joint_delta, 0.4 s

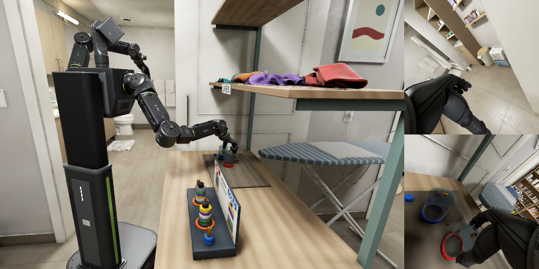R joints -35 37 48 99 41 -58 14, 275 -633 87, 0 0 -100, 75 -67 0, 58, tips 13 4 105, 20 75 106, 5 74 105, -8 34 55, -18 33 50. L joints 146 23 -116 107 103 -68 77, 473 32 493, 0 0 -100, -100 0 0, 81, tips 13 10 103, 18 -89 104, 3 -90 105, -11 -90 102, -24 -88 86. Torso joints 803. Base. Camera -781 -802 493, 92 29 -27, 31 -95 2

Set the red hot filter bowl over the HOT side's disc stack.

R499499500502500499501494t500502500i500496500m500498500r500500500l500500500 B500500500
